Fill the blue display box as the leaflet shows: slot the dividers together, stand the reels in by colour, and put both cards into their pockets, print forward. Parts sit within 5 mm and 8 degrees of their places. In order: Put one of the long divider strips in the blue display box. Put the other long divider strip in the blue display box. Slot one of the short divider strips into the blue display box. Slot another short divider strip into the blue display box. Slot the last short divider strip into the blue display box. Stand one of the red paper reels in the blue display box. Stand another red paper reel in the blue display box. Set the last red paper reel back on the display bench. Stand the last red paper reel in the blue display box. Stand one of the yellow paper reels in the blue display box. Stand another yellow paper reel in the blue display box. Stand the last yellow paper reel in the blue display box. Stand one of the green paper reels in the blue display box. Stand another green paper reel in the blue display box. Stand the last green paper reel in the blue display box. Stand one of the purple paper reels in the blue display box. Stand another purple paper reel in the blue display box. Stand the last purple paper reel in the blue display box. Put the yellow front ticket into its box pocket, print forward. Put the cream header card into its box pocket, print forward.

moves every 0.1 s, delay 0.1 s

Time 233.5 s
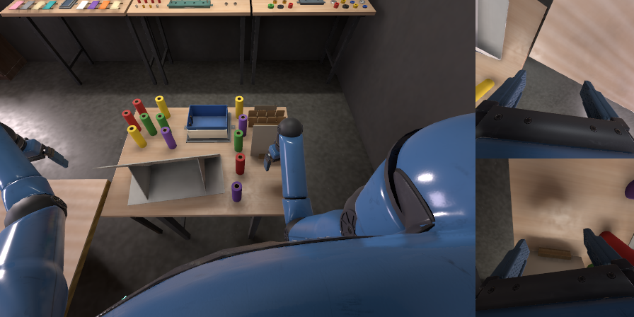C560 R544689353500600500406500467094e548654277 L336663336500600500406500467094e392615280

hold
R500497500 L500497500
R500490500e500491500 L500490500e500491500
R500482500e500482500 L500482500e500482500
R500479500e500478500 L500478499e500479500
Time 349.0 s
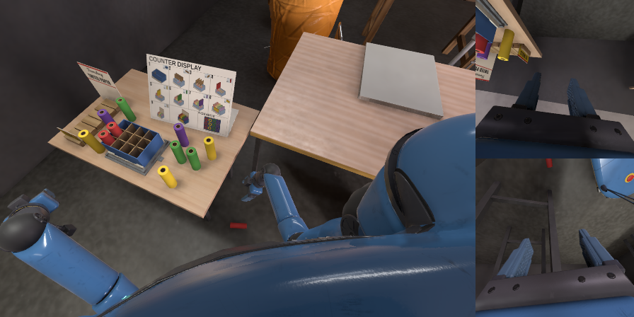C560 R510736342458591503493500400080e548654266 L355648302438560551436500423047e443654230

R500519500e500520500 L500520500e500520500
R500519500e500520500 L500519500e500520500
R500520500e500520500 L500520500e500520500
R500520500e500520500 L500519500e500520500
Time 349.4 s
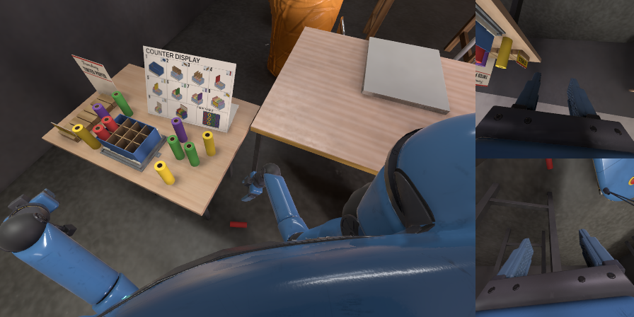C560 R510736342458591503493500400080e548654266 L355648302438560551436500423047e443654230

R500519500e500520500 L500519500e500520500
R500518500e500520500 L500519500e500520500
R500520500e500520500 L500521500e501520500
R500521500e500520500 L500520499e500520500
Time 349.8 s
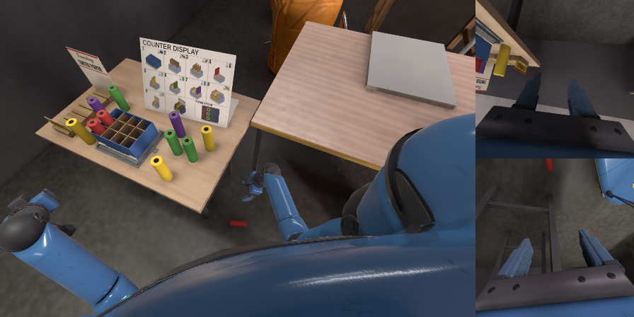C560 R510736342458591503493500400080e548654266 L355648302438560551436500423047e443654230

R500519500e500520500 L500519499e500520500
R500518500e500520499 L500518500e500520500
R500520499e500520500 L500520500e500520500
R500520499e500520500 L500519500e500520500
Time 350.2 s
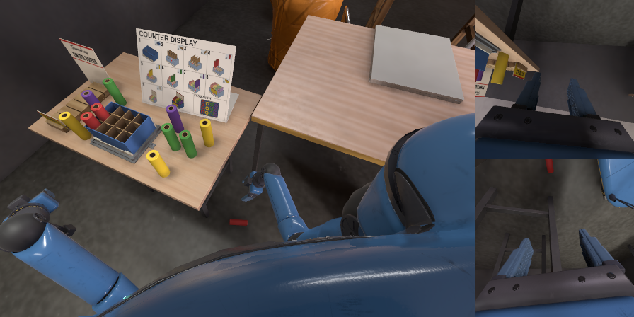C560 R510736342458591503493500400080e548654266 L355648302438560551436500423047e443654230

R500520500e500520500 L501520500e500520500
R500519500e500520500 L500519500e500520500
R500519500e500520500 L500520500e500520500
R500520500e500520500 L500520500e500520500
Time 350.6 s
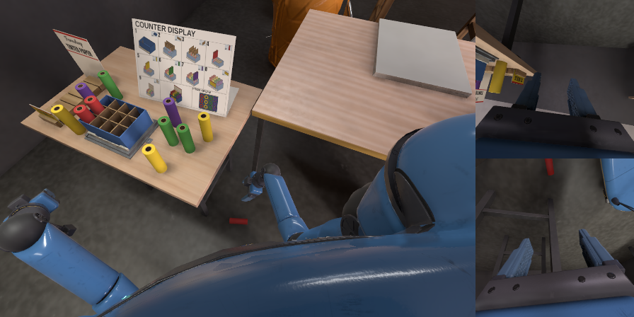C560 R510736342458591503493500400080e548654266 L355648302438560551436500423047e443654230

R500520500e500520500 L500520500e500520500
R500519500e500520500 L500519500e500520500
R500520500e500520500 L500520500e500520500
R500520500e500520500 L500520500e500520500
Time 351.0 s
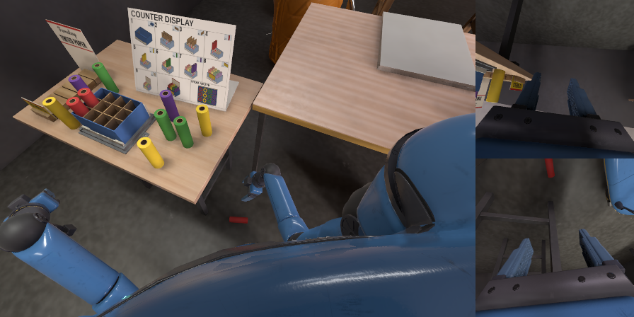C560 R510736342458591503493500400080e548654266 L355648302438560551436500423047e443654230

R500519500e500520500 L500519500e500520500
R500519500e500520500 L500519500e500520500
R500520500e500520500 L500519499e500520500
R500520500e500520500 L500519499e500520500
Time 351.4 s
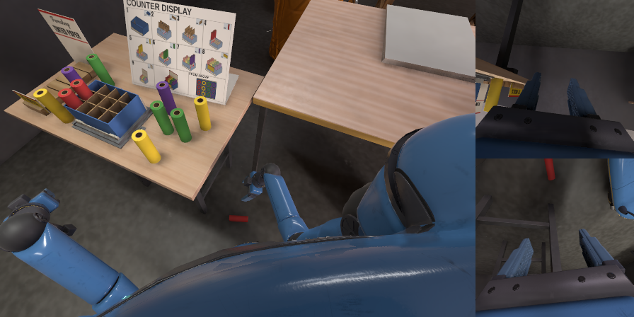C560 R510736342458591503493500400080e548654266 L355648302438560551436500423047e443654230

R500517500e500520499 L500518500e499520501
R500514500e500520498 L500515500e498520502
R500511500e500517498 L501511500e497516502
R500508500e500510499 L500507500e499510501
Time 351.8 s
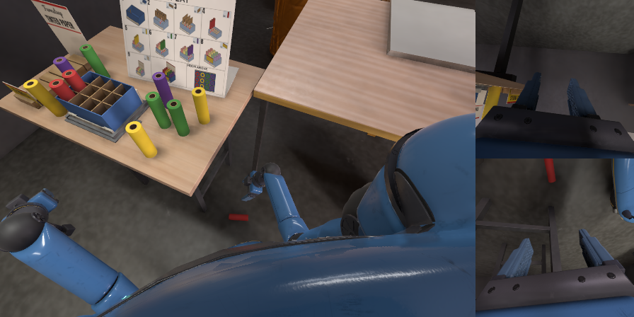C560 R510734342458591503493500400080e548654266 L355646302438560551436500423047e443654230

Re500504500 L500503500e500504500
hold
hold
hold
R500502500 L500502500
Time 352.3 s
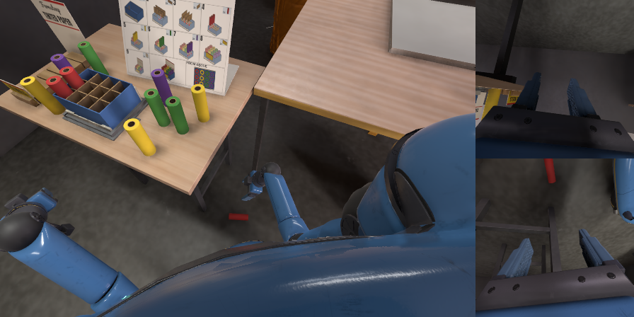C560 R510734342458591503493500400080e548655266 L355646302438560551436500423047e442655230

R500504500e500503500 L500504500e500503500
R500507500e500507500 L500507500e500507500
R500510499e500511499 L500510500e499511500
R500513499e500514499 L500513500e499514500
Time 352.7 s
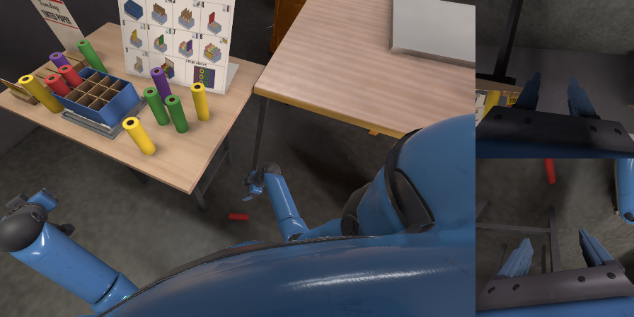C560 R510734342458591503493500400080e548655266 L355646302438560551436500423047e443655230

R500517500e500518500 L500517500e500518500
R500520500e500520501 L500520500e500520500
R500523500e500520501 L500523500e501520499
R500526500e500520502 L500526500e503520498
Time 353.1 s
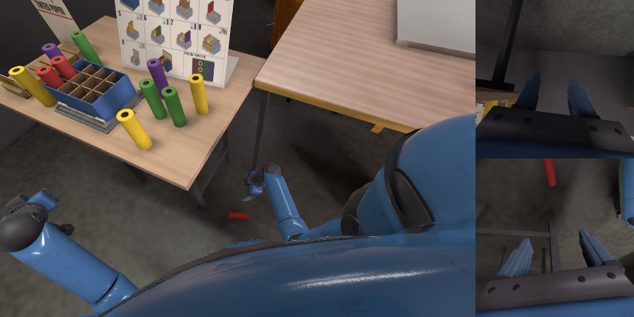C560 R510734342458591503493500400080e548654266 L355646302438560551436500423047e443654230

R500524500e500520502 L500524500e502520498
R500520500e500520500 L500520500e500520500
R500519500e500520500 L500519500e500520500
R501519500e500520500 L500520500e500520500
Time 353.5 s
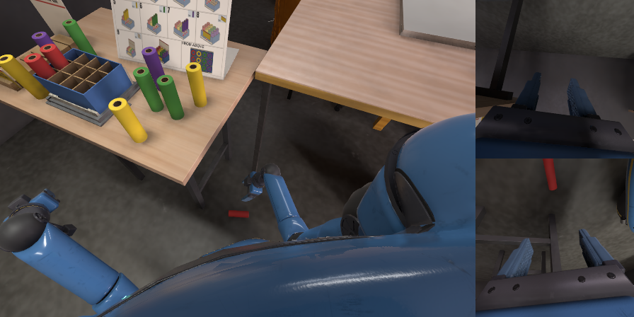C560 R510736342458591503493500400080e548654266 L355648302438560551436500423047e443654230

R501520500e500520500 L500520500e500520500
R500519500e500520500 L500519499e500520500
R500520500e500520500 L500519499e500520500
R500519500e500520500 L500519500e500520500
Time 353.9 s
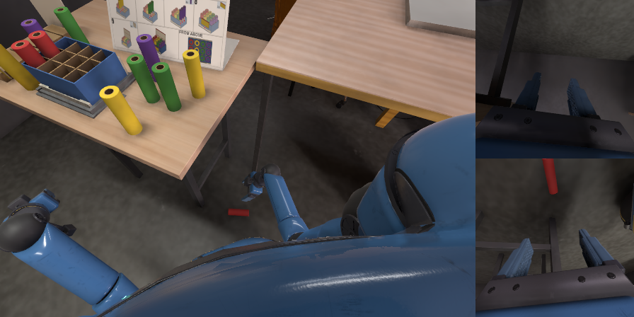C560 R510736342458591503493500400080e548654266 L355648302438560551436500423047e443654230

R500520500e500520500 L500521500e500520500
R500520500e500520500 L500520500e500520500
R500519500e500520500 L500519500e500520500
R500518500e500520500 L500518500e500520500
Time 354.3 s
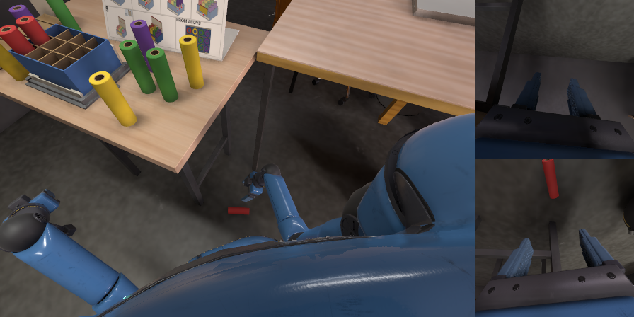C560 R510736342458591503493500400080e548654266 L355648302438560551436500423047e443654230

R500520500e500520500 L500520500e500520500
R500521500e500520500 L500520500e500520500
R500519500e500520500 L500520500e500520500
R500518500e500520500 L500519500e500520500
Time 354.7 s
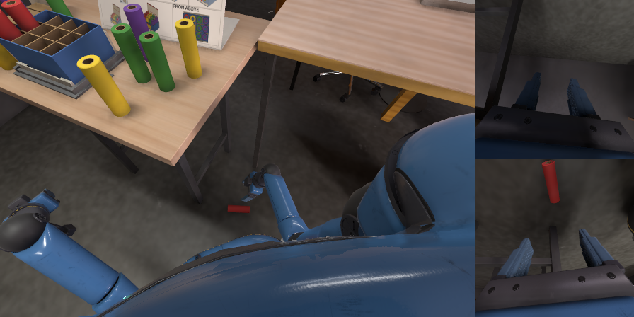C560 R510736342458591503493500400080e548654266 L355648302438560551436500423047e443654230

R500520500e500520500 L500520500e500520500
R500520500e500520500 L501519500e500520500
R500520500e500520500 L501520500e500520500
R500519500e500520500 L500519500e500520500
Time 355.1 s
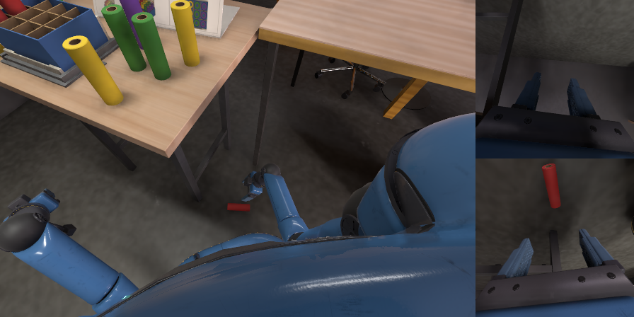C560 R510736342458591503493500400080e548654266 L355647302438560551436500423047e443654230

R500520500e500520500 L500520500e500520500
R500520500e500520500 L500520500e500520500
R500520500e500520500 L500520500e500520500
R500519500e500520500 L500519500e500520500
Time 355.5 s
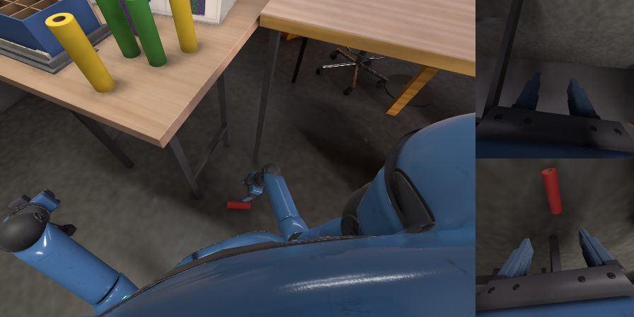C560 R510736342458591503493500400080e548654266 L355648302438560551436500423047e443654230

R500520500e500520500 L500520500e500520500
R500520500e500520500 L500520500e500520500
R500519500e500520500 L500519500e500520500
R500519500e500520500 L500519499e500520500
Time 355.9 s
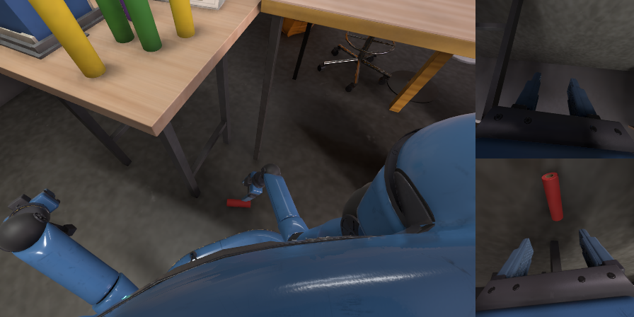C560 R510736342458591503493500400080e548655266 L355648302438560551436500423047e443655230

R500519499e500520500 L500519499e500520500
R500519500e500520500 L500520500e500520500
R500518500e500520500 L500518500e499520501
R500515500e500520498 L500515500e497520502
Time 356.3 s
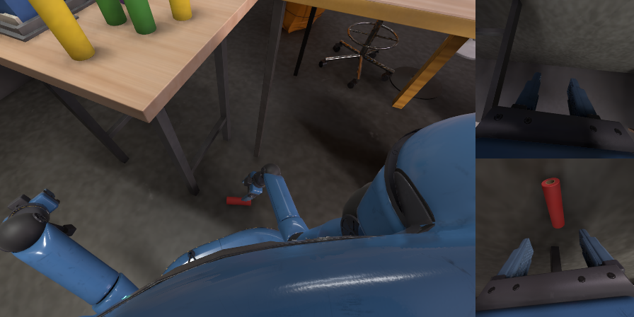C560 R510735342458591503493500400080e548654266 L355647302438560551436500423047e443654230

R500511500e500516498 L500511500e497516502
R500507500e500510499 L500507500e499509501
R500504500e500504500 L500503500e500504500
hold
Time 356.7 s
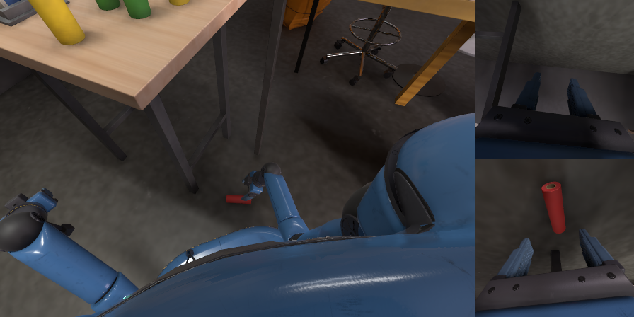C560 R510734342458591503493500400080e548655266 L355646302438560551436500423047e442655230

hold
hold
R499508499
R498517498
R497529497
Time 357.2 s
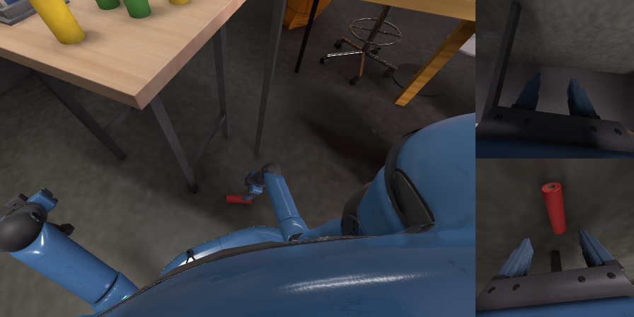C560 R510735342458591503493500400080e548655266 L355646302438560551436500423047e442655230

R497538496
R498536497
R498529498
R499525499
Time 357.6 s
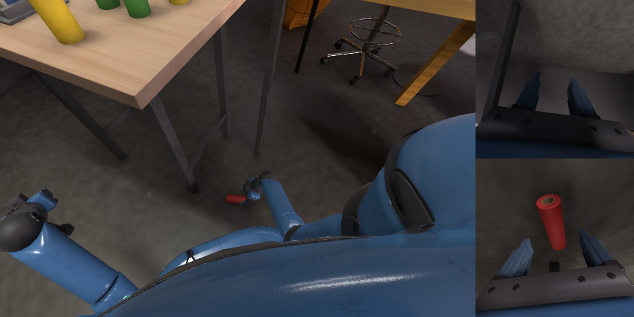C560 R508750341457590502494500400080e546655272 L355646302438560551436500423047e442655230

R500524500
R501521500
R501515500
R501508500
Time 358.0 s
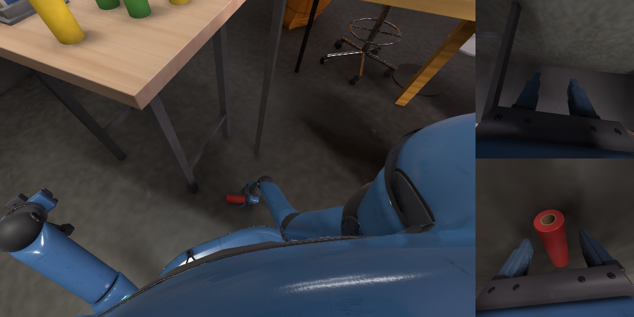C560 R508761340457590503494500400080e545653281 L355646302438560551436500423047e442655230

hold
hold
R500500500500500499460
R500500500500500500460
